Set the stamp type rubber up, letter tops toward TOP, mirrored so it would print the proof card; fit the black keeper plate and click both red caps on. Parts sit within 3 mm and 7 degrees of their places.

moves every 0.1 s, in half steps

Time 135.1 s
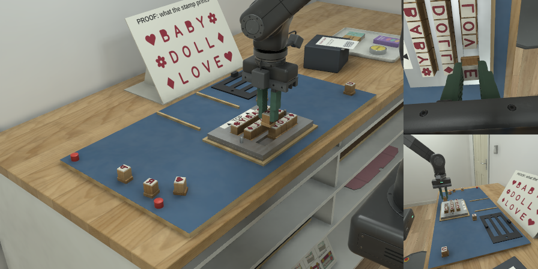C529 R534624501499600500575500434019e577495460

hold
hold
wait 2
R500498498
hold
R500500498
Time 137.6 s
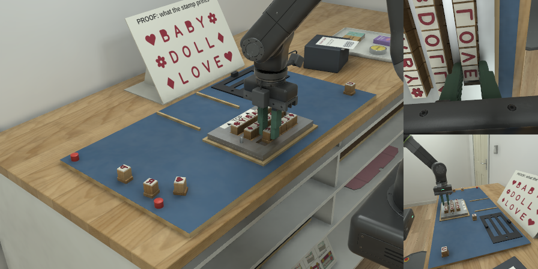C529 R535636501500600500574500433029e568498465

hold
hold
R500486498
R500466498
R498450496500498500500
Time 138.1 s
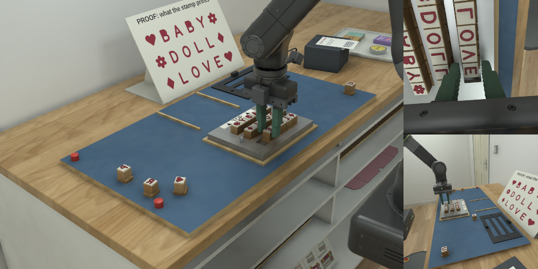C529 R535633501500600500574500433028e571497464

R491444491500496500500
R473452475500492500500
R451466453500484500500
R428480436500476500500
R415492427500474500500
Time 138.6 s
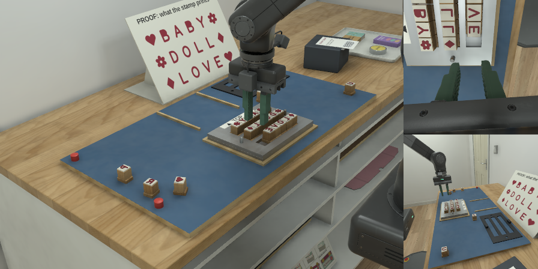C529 R524622492500600501582500442028e575495456

R411498421498472500500
R411502419498472500500
R411504419498472500500
R411508419498472500500
R415512423498472500500
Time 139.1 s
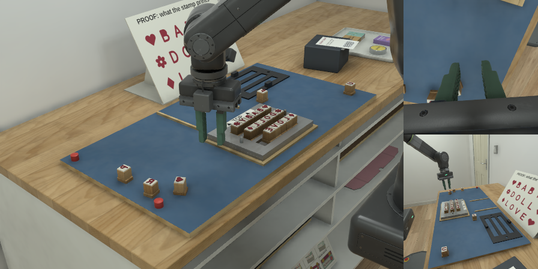C529 R500623471501600500594499465028e562499449

R420512430500474502500
R437510445500480502500
R464506466498488502500
R484502486498494502500
hold
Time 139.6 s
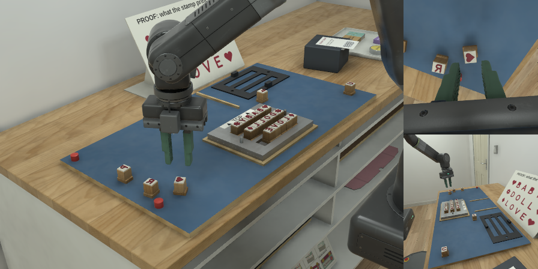C529 R487625459500600500598500480028e553503444

hold
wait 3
R504498502
hold
hold
hold
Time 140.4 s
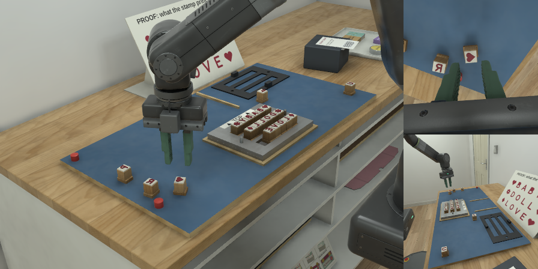C529 R486625459500600500598500480028e553503444

R502520502
R502540500
R502550500
R502548500
R504540502
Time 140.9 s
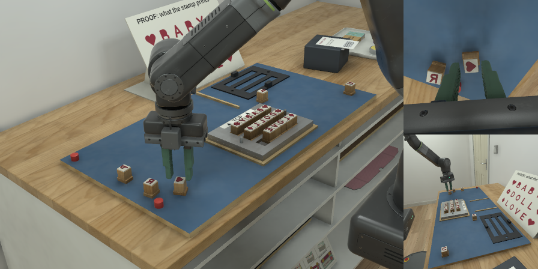C529 R486633459500600500598500480028e547507444

R502526502500500500500
R502512500
R502502500
hold
hold
R502498500500500500472
